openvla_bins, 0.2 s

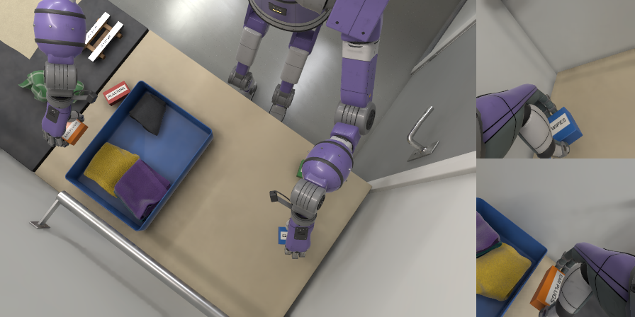R -480 -80 1182, -1 15 99, -53 84 -13, 66, tips 16 5 124, 21 86 125, 4 85 125, -13 84 121. L 149 223 1173, 0 15 99, 6 -99 15, 46, tips 16 -15 124, 21 -76 125, 4 -76 125, -12 -75 121. Base. Camera 1302, 0 -15 -99

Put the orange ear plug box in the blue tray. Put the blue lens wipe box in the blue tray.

139 127 127 128 126 104 135 128 128 128 128 128 128 128 128 128 128 128 128 121 121 123 127 129 135 82 128 128 128 128 128 128 128 128 128 128 128 128 128 128 128
